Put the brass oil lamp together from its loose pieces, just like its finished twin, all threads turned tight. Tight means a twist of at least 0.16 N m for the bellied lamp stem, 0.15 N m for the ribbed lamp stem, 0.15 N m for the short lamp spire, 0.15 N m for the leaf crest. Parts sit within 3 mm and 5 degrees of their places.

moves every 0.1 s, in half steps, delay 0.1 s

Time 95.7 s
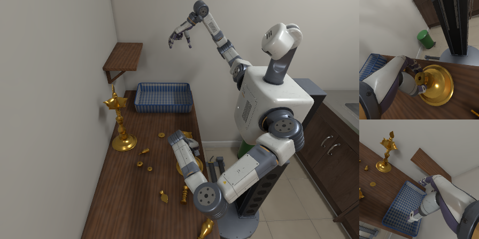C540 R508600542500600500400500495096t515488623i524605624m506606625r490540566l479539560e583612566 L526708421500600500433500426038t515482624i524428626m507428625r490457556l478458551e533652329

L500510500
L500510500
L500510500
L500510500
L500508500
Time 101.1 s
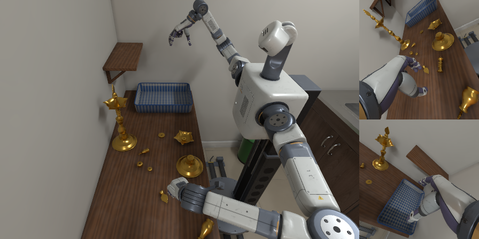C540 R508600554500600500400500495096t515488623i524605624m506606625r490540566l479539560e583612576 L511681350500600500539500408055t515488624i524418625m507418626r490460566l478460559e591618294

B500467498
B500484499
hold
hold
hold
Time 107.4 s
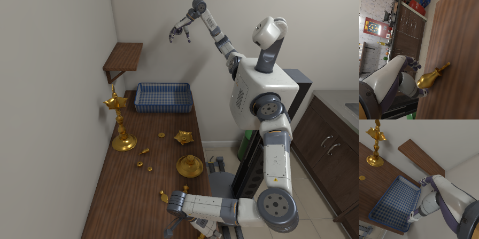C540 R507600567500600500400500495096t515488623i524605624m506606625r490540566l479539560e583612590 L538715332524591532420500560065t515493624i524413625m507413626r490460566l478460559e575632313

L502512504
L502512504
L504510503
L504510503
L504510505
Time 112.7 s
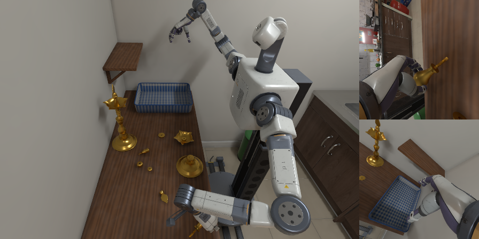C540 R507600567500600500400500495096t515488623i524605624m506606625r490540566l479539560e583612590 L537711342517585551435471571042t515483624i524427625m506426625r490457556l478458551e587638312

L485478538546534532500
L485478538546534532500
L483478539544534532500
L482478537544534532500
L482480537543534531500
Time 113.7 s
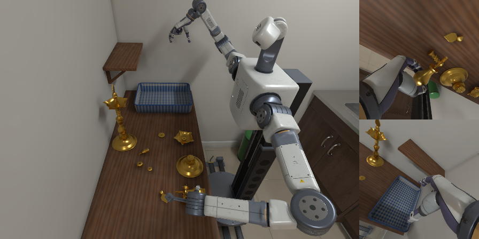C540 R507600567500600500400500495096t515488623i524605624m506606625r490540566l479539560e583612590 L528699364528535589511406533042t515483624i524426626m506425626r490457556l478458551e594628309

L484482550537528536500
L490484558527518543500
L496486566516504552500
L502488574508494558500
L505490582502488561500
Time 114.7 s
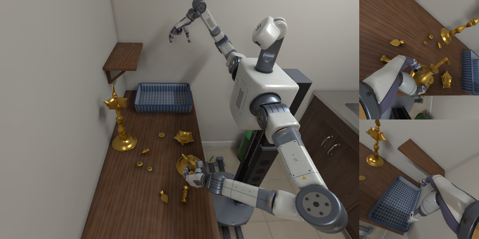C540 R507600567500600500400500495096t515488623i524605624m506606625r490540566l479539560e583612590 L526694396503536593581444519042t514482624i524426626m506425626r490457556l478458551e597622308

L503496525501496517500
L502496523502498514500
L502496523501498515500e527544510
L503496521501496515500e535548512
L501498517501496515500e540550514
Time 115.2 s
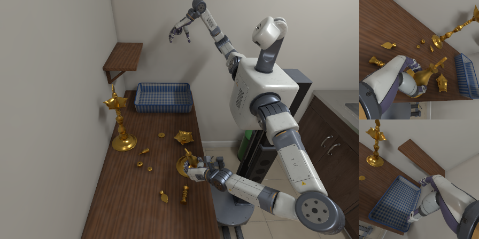C540 R507600567500600500400500495096t515488623i524605624m506606625r490540566l479539560e583612590 L526693402496534594588456520042t514482624i523426625m506425626r490457556l478458551e603631310

L501498517501496515500e542552518
L502496528499494522500e560578534
L502496547501490535500
L505496562502488546500
L505502562500488547500
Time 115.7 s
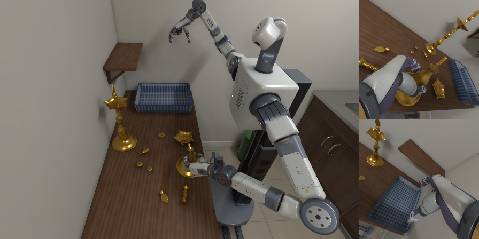C540 R507601567500600500400500495096t515488623i524605624m506606625r490540566l479539560e583612590 L526693410483532593594475525042t514482624i523426625m506425626r490457556l478458551e616648318

L504510556500490542500
L503518534501494526500
L501522515501498513500
L499518503
L500510500
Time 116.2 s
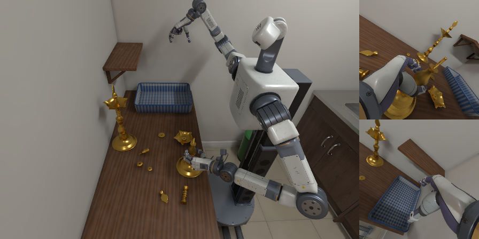C540 R507601567500600500400500495096t515488623i524605624m506606625r490540566l479539560e583612590 L526697419470526592595500531042t514483624i523427625m506425626r490457556l478458551e631669339

hold
Lt505471492
hold
hold
hold
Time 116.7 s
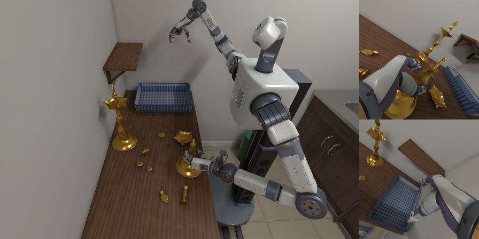C540 R507600567500600500400500495096t515488623i524605624m506606625r490540566l479539560e583612590 L526698419470525592595500531042t514483624i523427625m506426626r490457556l478458551e631670339

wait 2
L500500500
L499502498
L500504496497500499500
L500506496
L501508497
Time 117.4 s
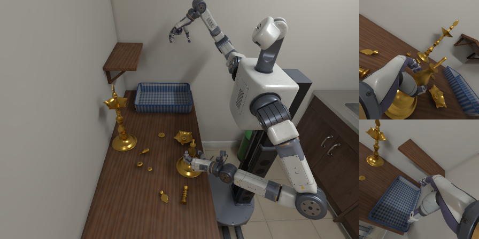C540 R507600567500600500400500495096t515488623i524605624m506606625r490540566l479539560e583612590 L526699419471526592595499531042t514483624i523427625m506426626r490457556l478458551e631669339

L500510500
L500508500
hold
L502498499
hold
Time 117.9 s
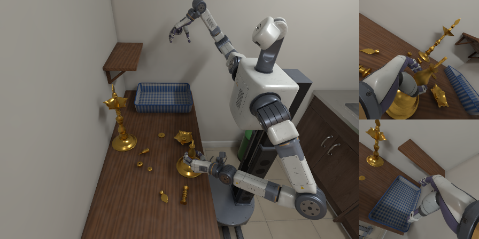C540 R507600567500600500400500495096t515488623i524605624m506606625r490540566l479539560e583612590 L526700419471527592595500531041t516482624i523426625m506426626r490457556l478458551e630670339

hold
hold
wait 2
L498498501501510502500t502471492
L496498502501520502500
L494498501502528499500
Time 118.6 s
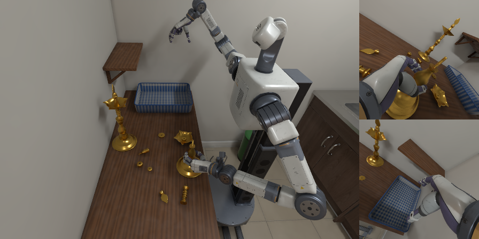C540 R507600567500600500400500495096t515488623i524605624m506606625r490540566l479539560e583612590 L526700419475527593596500526041t515482624i523426625m506425626r490457556l478458551e625667333

L494498501502534499500
L492498502500536500500
L492500502500536500500
L494500501500532500500
L496498500498526501500
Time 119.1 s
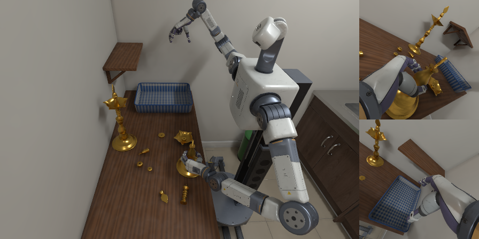C540 R507600567500600500400500495096t515488623i524605624m506606625r490540566l479539560e583612590 L525700419503526597600499497041t515483624i523427625m506426625r490457556l478458551e597653318

L497494499498514501500
L500492500t501471493i499515497
L500492500
hold
hold
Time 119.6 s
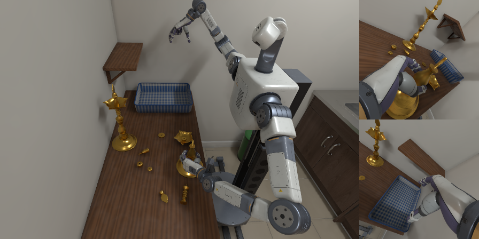C540 R507600567500600500400500495096t515488623i524605624m506606625r490540566l479539560e583612590 L525700419512527596599499488042t514483624i522427625m505426625r490457556l478458551e592650316

hold
hold
L502498499500500500500
hold
hold
hold
L502498499500500500500
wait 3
Lt504465489i499517495m501517494
Lt504461487i499519494m500519493
Lm500520493
Lt504461487i498520495
Re493506499 Le500500500
hold
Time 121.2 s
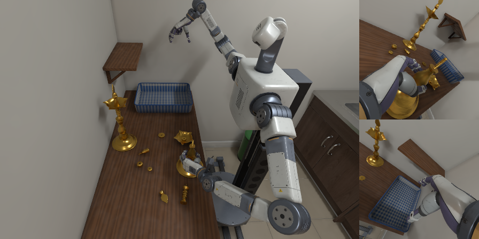C540 R507601567500600500400500495096t515488623i524605624m506606625r490540566l479539560e583612590 L525700419512527596599497488041t514482624i523427625m506426625r490457556l478458551e592650316

hold
R501504488500492500500t500502501i500497501m500498500e486514498 Lt504465489i499518495m500518494e502498499
R503510474497480499500t500512501i500485501m500488500e481520498 L500498500t501483497i499508498m500508498
R505518449497462499500t500511501e481524498 Lt500501500i500499500m500499500
R507526430496448497500t500513501i500489500m500488500 Lt500502500i500497500m500497500
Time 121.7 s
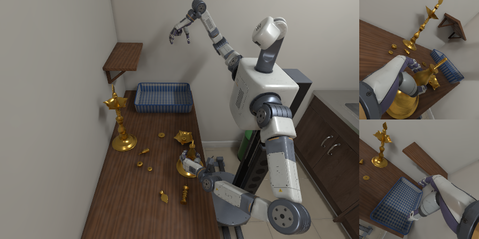C540 R508603561500600499402500481083t515497624i524592626m506597625r490540566l479539560e579616590 L525700419512527596599498488043t514483624i523426625m505425626r490457556l478458551e592650316

R508530419495440498500t500512500i500490500m500488500 L501496497501500502500t500504500i500496500m500496500
R507532413493436499500t500512500i500489500m500488500 L498494492502502504500t501511500i500487500m500488500r500501502l500501501
R506534409493432499500t500511500i500489500m500488500 L496492478t501518499i500482500m501481499r500502506l500500503
R504534410493432499500t500511500i500490500m500488500 L494490459t501513500i501486500m501486500r500501504l500501504
R504532410493434499500t500509500i500495500m500495500 L493488443t501506500m501494500r500503504l501503504
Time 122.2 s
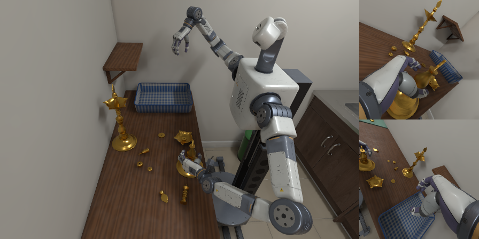C540 R510611539503600496428499431050t515514625i524578626m506579625r490540566l479539560e574619589 L525698414512526596599500487077t514500624i523408626m506407625r490458560l478459554e592646315

R504532410494434496500t500502500i500496500m500495500 L490488441499504503500r500502504l501502505
R505534412494434496500t500503500e415542465 L482494458494518507500
R505534412495434498500i500497499e423530463 L476502478488532512500
R507534411493434499500t500510499i499494499m500495499r500501498l500500498e425528458 L471512500482546517500r500500502l500500502
R505532412493434499500t500501500i500501500m500499500r500501500l500500499e426520455 L472520515478554519500
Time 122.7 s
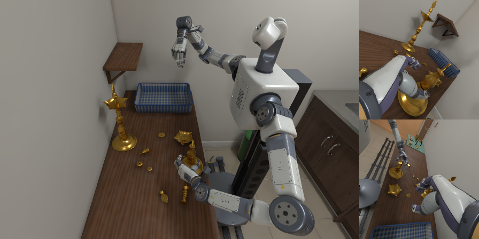C540 R511619518508600495474497404039t515519625i524573625m506574625r490540566l479539560e556628582 L521697405525533591596505472078t515500624i524407626m506407626r490460564l478461559e588640313

R506534409494432496500i500502500l500500501e426522451 L469524523474560521500
R506536409495434498500l500500501e425512445 L468526526473562524500r500499501l501500500
R508540410496436500500i500501500e430514440 L473526526475558523500
R514546407495434503500e433508437 L480526527479552521500
R517548406495434503500e437504437 L494526525484538514500
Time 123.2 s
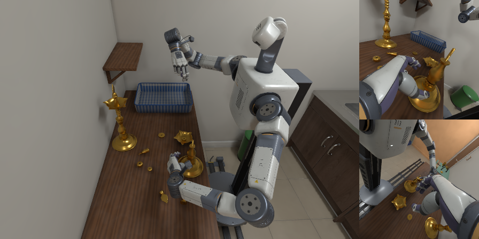C540 R513630491512599497540492408039t515520625i524574625m506573625r490541566l479539560e533634565 L515705411558559556563510423078t515500624i524407626m506407626r490460566l479461560e561646323

R517550406495436504500e439500431 L508528523491524509500
R517552404495434504500e439498422 L522528523
R517552406495434504500e441490417 L528530522499502503500
R518550407496436506500e444488409 L530530521
R517550406496434506500e447478406 L528530522
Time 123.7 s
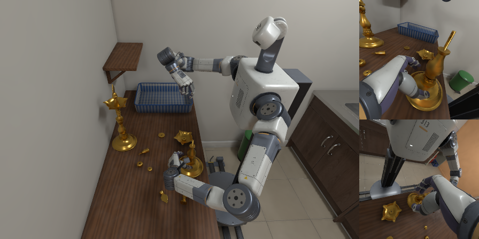C540 R517642469510600500581492442039t515520625i524574625m506573625r490541566l479539560e520633549 L519712416561564546554509416078t515500624i524407626m506407626r490460566l479461560e557649326

R516550406495434504500e451468401 L525526521500500500500
R516552406495436504500e458468392 L521522517
R517552406495434504500e464460386 L517516512
R519550405496434506500e472448380 L509508505
R517550406496434506500e483446375
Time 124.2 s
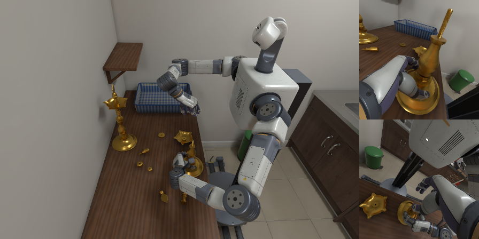C540 R521656445505600502600495498039t515520625i524574625m506573625r490541566l479539560e508625521 L524718420561564546554509416078t515500624i524407626m506407626r490460566l479461560e558653328

R517552408495434504500e496466369 L500500500
R515554414495438504500e508502372
R513554425495446504500e516520389
R509552449497466504500
R507552472499480503500
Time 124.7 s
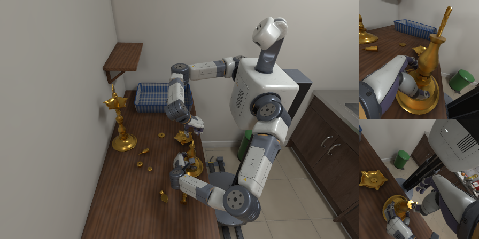C540 R525671422501600501586499551039t515520625i524574625m506573625r490541566l479539560e509621486 L525718420561564546554509416078t515500624i524407626m506407626r490460566l479461560e559653328

R503554492498492501500
R500552500
R498548501
R499540498
R502526499
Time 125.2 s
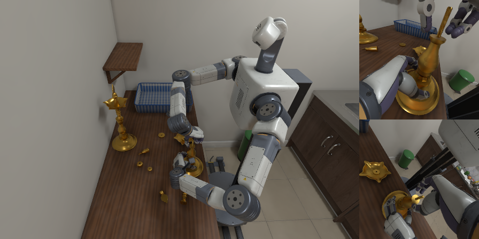C540 R525684421500600500584500554039t515520625i524574625m506573625r490541566l479539560e510629483 L525718420561564546554509416078t515500624i524407626m506407626r490460566l479461560e559653328

R500512500
hold
hold
hold
R502500499
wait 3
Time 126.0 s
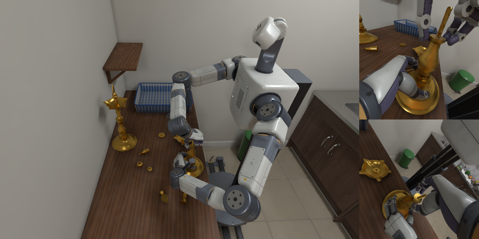C540 R526685421500600500584500554039t515520625i524574625m506573625r490541566l479539560e510630483 L525718420561564546554509416078t515500624i524407626m506407626r490460566l479461560e559653328

R500500500500502500500t500506500i500495500m500495500
R499500498500504500500
R499500498500508500500t500506500m500495500
R500500500500516500500t500505500i500495500m500495500e496496511
R499500503500530500500t500500499m500495500
R499500503500548500500i500495500m500495500
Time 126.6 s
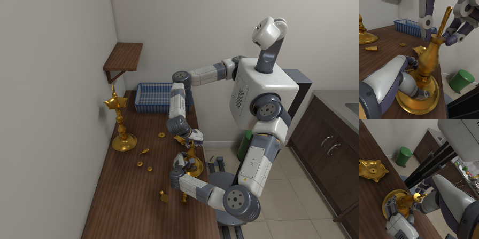C540 R525685420500600500590500543026t515525625i524566625m506566626r490541566l479539560e510629486 L525718420561564547554509416078t515500624i524407626m506407626r490460566l479461560e559653328

R501500502500576500500i500495500m500499500
R498500501500596500500i500495500e491514584
R498500501500608500500t500503500i500500499m500497499
R497500499500608500500t501507499i499498499m500494498r500500498l500500498e498504603
R497500499498610501500t501511498i499496498m500491497r500500497l501500497
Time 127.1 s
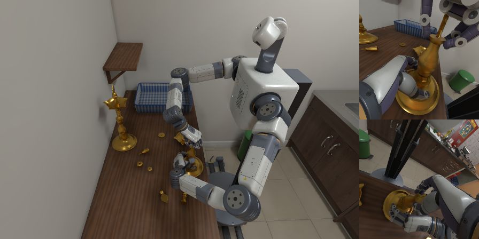C540 R526685421500600501593501462024t515526624i524564625m506566626r490541566l479539559e508633506 L525718420561564546554509416078t515500624i524407626m506407626r490460566l479461560e559653328

R497500499498604501500t501511498i499494499
R497500499497576499500r500500497l501501497e505488562
R496498500497550499500t500509498m499491497r500500497
R496500500500532500500l500500498
R496500500500528500500r500500497l500500498
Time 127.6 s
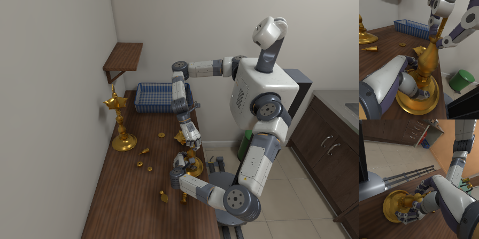C540 R526685421501600500556499417023t516528624i524563625m506566626r491541561l479540555e509631520 L525718420561564546554509417078t515500624i524407626m506407626r490460566l479461560e559653328

R496500500499528503500l500500498
R496500500499528503500
R496500500501528502500i499495498r499501497l500501498e499484512
R496500500501536502500e501494513
R495500503501554502500
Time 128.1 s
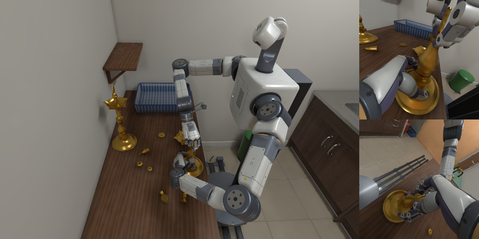C540 R526685420500600500529500404022t516527624i524563625m506566626r490541557l479541552e509628524 L525718420561564547554509416078t515500624i524407626m506407626r490460566l479461560e559653328

R495500503501572502500
R495502503501584502500t499509497r500501499l500501499e508532503
R496502502501590502500
R495500503500598500500
R495500503501604502500
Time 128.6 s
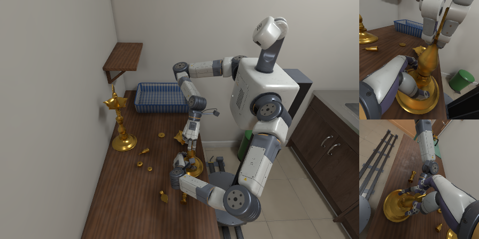C540 R526685420501600500457500410022t516528623i524564625m506566626r490542556l478542551e511637523 L525718420561564547554509417078t515500624i524407626m506407626r490460566l479461560e559653328

R495500504501608502500e505550420
R497500504503608501500
R497500504503606501500e515544396
R500500504503600501500e509514396
R502500504503592501500e490454403
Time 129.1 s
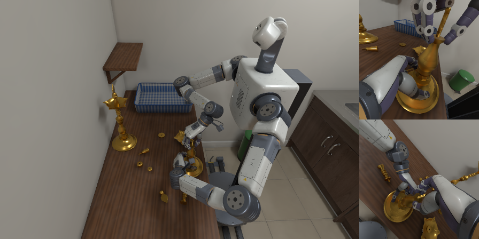C540 R525686420501600498404501474023t516527623i524563625m506566626r490542556l478542551e513648505 L525718420561564547554509416078t515500624i524407626m506407626r490460566l479461560e559653328

R502500504504592500500e477388398
R500500504504596500500e483370402
R503498505504576500500t498509498r500501499e495406429
R503498505503536501500
R503498505502508499500
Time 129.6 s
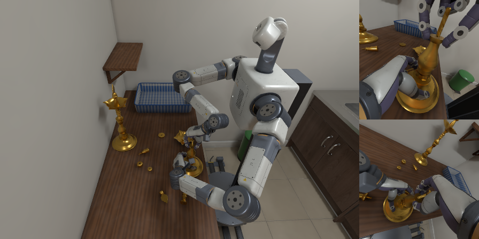C540 R525686420499600499411500546023t515527624i524563625m506566626r490543556l478542551e510626481 L525718420561564547554509416078t515500624i524407626m506407626r490460566l479461560e559653328

hold
hold
R502500499500500500500
hold
hold
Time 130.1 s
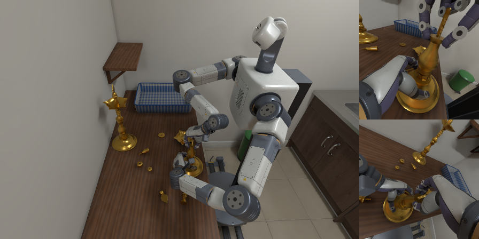C540 R525686420500600499412500547022t515527624i524563625m506565626r490543556l478542551e510627481 L525718420561564547554509416078t515500624i524407626m506407626r490460566l479461560e559653328

hold
hold
R500500500500500500500
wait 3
R504500503502496499500t499507499i500498500m500495498 L501500497t500495500i500504500m500505500
R504498505502488499500t500502500i500499500m500499500
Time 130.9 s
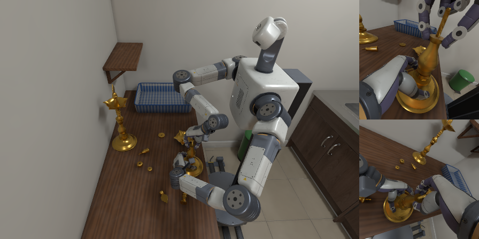C540 R525686420500600499411500547022t515527624i524562625m505565626r490543556l478542551e511627481 L525718420561564546554509416078t515500624i524407626m506407626r490460566l479461560e559653328

R504498505502470499500t500498500i500501500m500501500e497506517 Lt500495500i500504500
R504500503502452499500t499496500i500503500m500503500e493520537 Lt500495500i500504500m500505500
R504500503500426500500t499495500i500504500m500504500e492538563 Lt500495500i500504500m500505500
R501500502498404501500t499497500e487518586 Lt500495500i500504500m500505500
R500500500498392501500t499500500m500502500e485490600 Lt500496500i500505500m500505500
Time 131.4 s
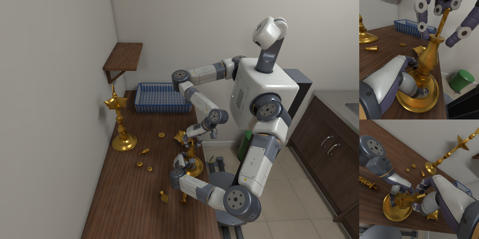C540 R526686421501600500400501505031t515523624i524568625m506569626r490543556l478542551e509630489 L525718420561564546554509417062t515492624i524414626m506415626r490460566l479461560e559653327

R497500499500388500500t500501500i499501500m500502500r500500501 Lt500496500i500505500m500505500
R500500500500390500500i500503500m500502499r500499502l500499501 Lt500496500i500505500m500506500
R500498500498392501500t501499500i500503500r500498506l501498505 Lt500496500i500500499m500506500
R501500502497390499500m501501499r500499504l500498504e502444585 Lt500496500i500499500m500506500
R498500501499392498500r500499506l501499506 Lt500496500m500506500
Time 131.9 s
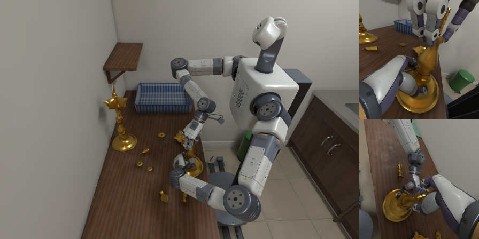C540 R526686421500600501450501413035t515522624i524571625m506572625r490541560l478540555e507620517 L525718420561564546554509417050t515486624i524418625m506424626r490460566l479461560e559653327

R497498499499412498500r500499505 Lt500496500m500501499
R497498499497430499500r500499505l501500504e502432504 Lt499500500i500501500m500502499
R497498499497440499500r500500502l500500502 Lt500493499i500505500m500505498r500500499l500500499
R497498499499444498500r500500501 Lt500493499r500500497l500500498
R496498497500446500500e498500492 Lt501491499i499505500m500507499
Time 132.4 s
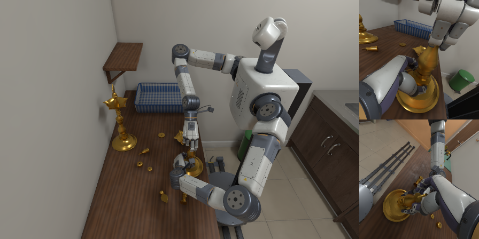C540 R526686421500600500513500401035t515522624i524571625m507572625r490540566l479539559e507604518 L525718420561564547554509417044t514481624i524419626m507426625r490460565l479461559e559653327

R497500499500446500500e497562508 Lt501491499i499506500m499508499r500500497l500500498
R500500500499444498500e499596516 Lt502491498i499507499m499508498r500499498l500499498
R501500502499436498500e502602499 Lt502490498i500508499m499509498r500499498
R500500500500418500500 Lt502488498l501499498
R502504499500400500500 Lt503486498r500500499
